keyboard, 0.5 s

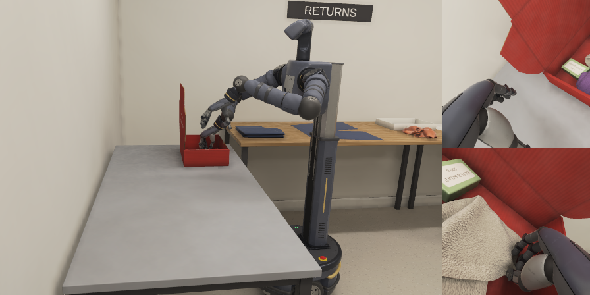R -62 566 2126, -2 99 10, -100 -1 -3, 13, tips 15 34 125, 21 73 125, 4 51 126, -13 47 121, -28 51 110. L -10 354 1735, 0 100 0, 99 0 -15, 96, tips 15 12 123, 21 -104 125, 4 -106 126, -13 -107 122, -28 -102 103. Base. Camera 586, 1 25 97, 100 -3 0

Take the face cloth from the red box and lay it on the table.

R> a1 r25 s4 x13 thumb 1 9 -2 index 0 -2 -1 middle 0 -2 0 ring 0 5 0 little 0 4 0
